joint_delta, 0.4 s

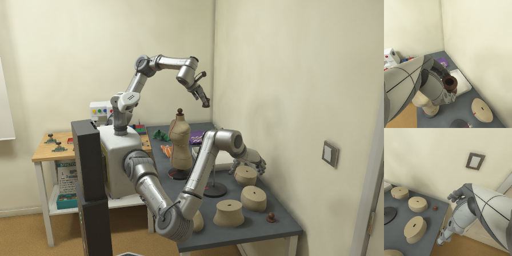R joints -11 82 60 121 102 -92 50, 419 -513 372, 10 43 -90, 97 -23 0, 104, tips 9 -10 133, 25 112 135, 7 113 135, -11 113 131. L joints 144 47 -95 91 -82 102 -37, 538 35 505, 49 -18 -85, -35 -94 -1, 36, tips 14 -23 134, 26 -75 135, 7 -76 135, -11 -46 60. Torso joints 597. Base. Camera -316 -1499 985, 42 84 -34, 89 -45 0

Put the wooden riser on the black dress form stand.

R501503498502500502503500 L499504500502499498499485t502483496i499508499m500509497r500500500 B491449475
